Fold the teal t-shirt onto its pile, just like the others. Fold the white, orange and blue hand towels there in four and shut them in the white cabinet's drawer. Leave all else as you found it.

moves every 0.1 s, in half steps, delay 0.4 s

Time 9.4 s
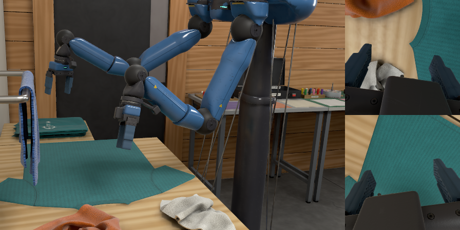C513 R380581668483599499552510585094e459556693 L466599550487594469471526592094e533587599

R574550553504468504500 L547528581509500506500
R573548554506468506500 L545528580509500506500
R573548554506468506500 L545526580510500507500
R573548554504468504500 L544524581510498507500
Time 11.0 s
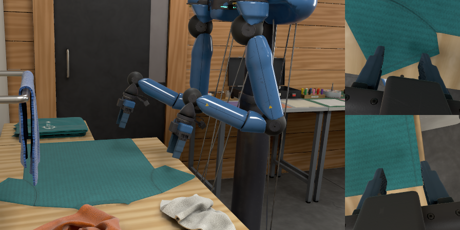C513 R441626711472595490467500594056e531594717 L505626614472596489467501594056e597588613

R504506501
hold
hold
hold
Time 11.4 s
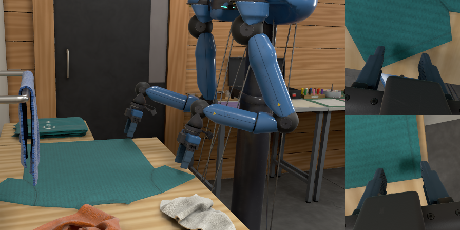C513 R449637713472595490467500594056e544593717 L512637617473596490467500594056e606584608

R500508500 L493508496
R499516499 L486516492499500501500
R499520499 L483518489
R499518499 L484516490
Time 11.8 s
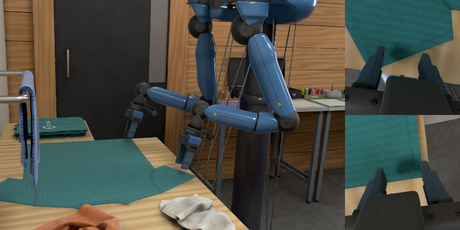C513 R449637714472595490467500594056e544593717 L512637617472596490467500594056e607584608

L491510494
R500502500
hold
hold
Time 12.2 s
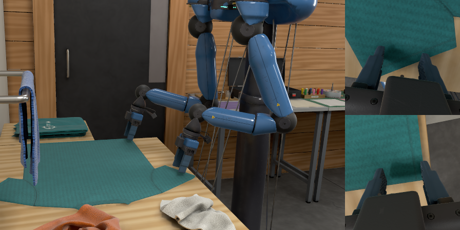C513 R449641713472595490467500594056e545593717 L509641615472595490467500594056e605585610

R500500500 L500500500
R500502500 L497502500
R499504499 L497504500
R499506499 L499504499
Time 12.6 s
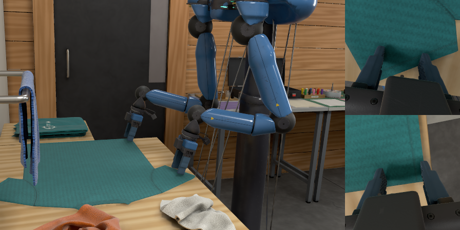C513 R449641713472595490467500594056e545593717 L509641615472595490467500594056e605585611

R499504501 L500504500
R499504501 L500504500
R499504499 L499506499
R499504499 L499506499
R499504499 L497504500
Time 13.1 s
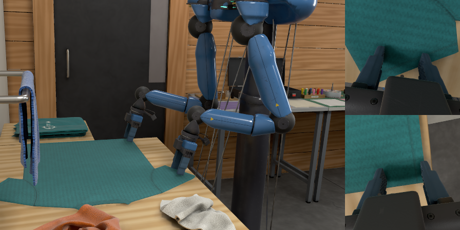C513 R448642713472596490467500594056e545593717 L508642615472595490467500594056e604585611

R499504499 L499506499
R499504499501500499492 L499506499500500500492
hold
hold
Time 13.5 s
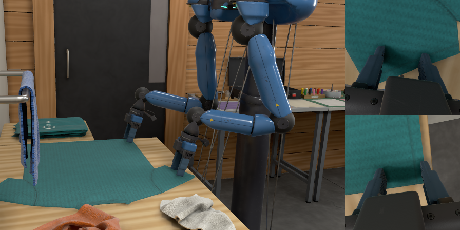C513 R448643713472595490467500594056e544593717 L508643615472595490467500594056e604585611

hold
L500504500
R500504500
R500506500500500500493 L500506500499500499493
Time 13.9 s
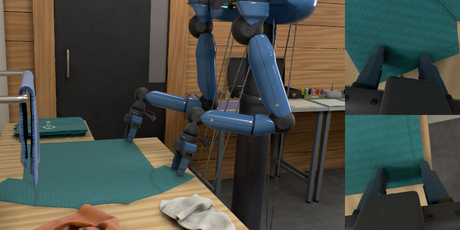C513 R448643713472596491467499594056e544593717 L508643615472595490467500594056e604585611

hold
R500504500
hold
R499506499499500499492 L501506499500500500493
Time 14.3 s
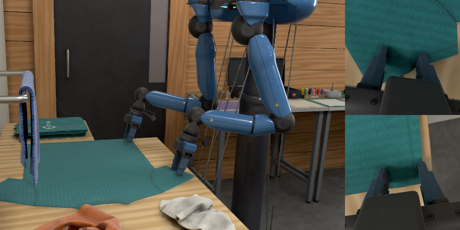C513 R448643713472596491467499594042e544593717 L508643615471595490467500594042e604585611

hold
hold
R500504500
R501504499500498500493 L501506499500500497492
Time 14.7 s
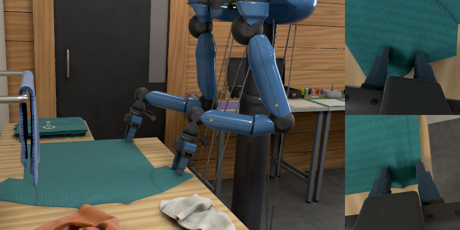C513 R448643713472596491467500594034e544593717 L508643615471595490467500594035e604585611

R501506499
hold
hold
R500506500499500499492 L499506499500500500493
hold
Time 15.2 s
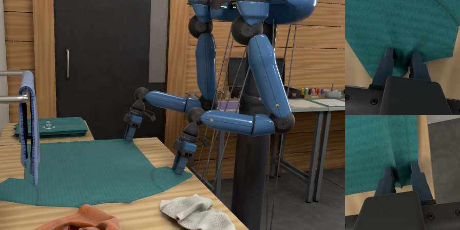C513 R448643713472596491466499594027e544593717 L508643615472595490467500594027e604585611

L501506499
hold
R501506499500500500493 L501506499499500499492
hold
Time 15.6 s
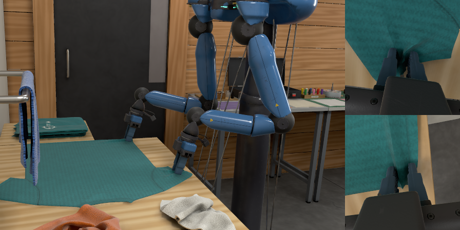C513 R448643713472596490466500594020e544593717 L508643615472595491467499594020e604585611

hold
hold
R501504499499500499493 L501508499500500500493
R501506499499500499493 L501506499500500500493
R500506500 L501506499
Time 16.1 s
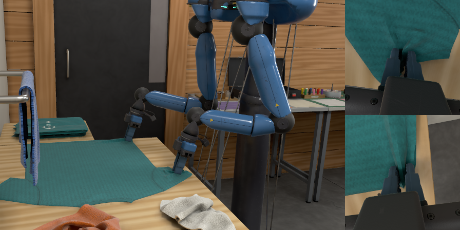C513 R448643713472595491466499594014e544593717 L508643615472595490467500594013e604585611

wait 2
L501508499499500499490
hold
L501506499
hold
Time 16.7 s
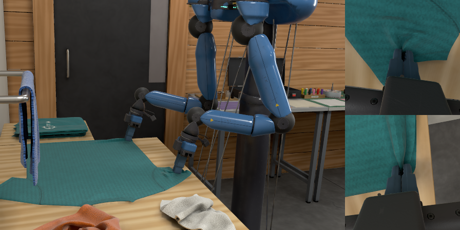C513 R448643713472595490466500594005e544593717 L508643615471595490467499594005e604585611

hold
hold
hold
hold
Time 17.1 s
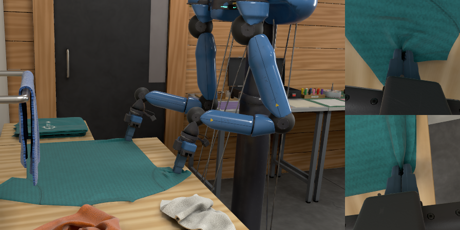C513 R448643713472595490466500594005e544593717 L508643615471595490467500594004e604585611

L501508499
hold
L501506499
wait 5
L501508499
hold
L501506499
hold
hold
hold
hold
L501508499
hold
L501506499
hold
hold
hold
hold
L501508499
hold
L501506499
hold
hold
hold
hold
L501508499
hold
L501506499
hold
hold
hold
hold
L501508499
hold
L501506499
hold
hold
R499502499501500499500 L497498497
R494496497501500496500 L491488494500500497500
R491488497501500496500 L484474493
R491482497501500496500 L482466493500500497500
R487478496503500494500 L477460492
R484476493503500494500 L472456489503500497500
R482476493501500493500 L464454488
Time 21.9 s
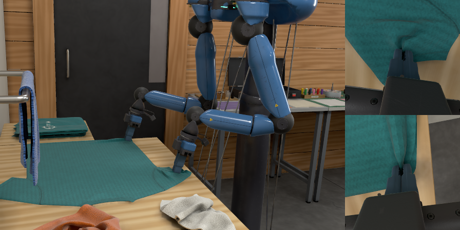C513 R447642713474596491466500594005e542593717 L507641614472596490467500594004e602586612

R479476493503500491500 L459454485500498497500
R477476492503500491500 L453456482500500494500
R476478490501500493500 L450460480501500496500
R473480491503502494500 L447466480
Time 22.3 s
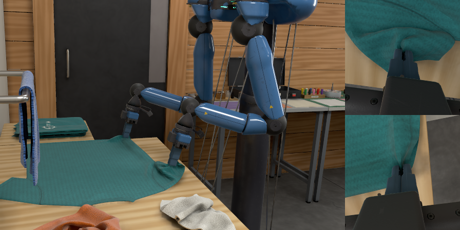C513 R444637711478597492466500594005e535594717 L501632612474596491467500594004e593590615

R473482491504500493500 L447468480500500497500
R473484491503500491500 L446472478
R472486489501500493500 L443474478500500497500
R469490489503500494500 L440482478501500496500
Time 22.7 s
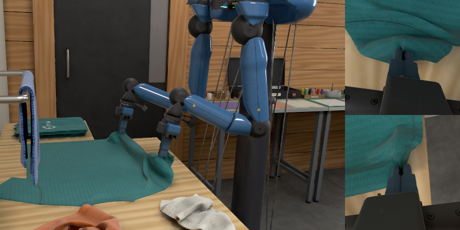C513 R439632710484598494467500594005e525594717 L490622608477597492467500594004e577593616

R469492489503500494500 L440488478
R469494489501500493500 L439490477501500499500
R470496488503500491500 L439494477501500499500
R469498489504500493500 L440498475500500497500
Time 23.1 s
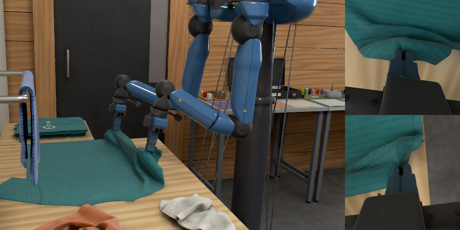C513 R434629708488599496467500594005e517593716 L480617603479597492467500594004e564594616

R469502489503500494500 L440504475500500497500
R470506488503500494500 L439510477
R472508489501500493500 L440514478501500499500
R470508491501500493500 L443518478
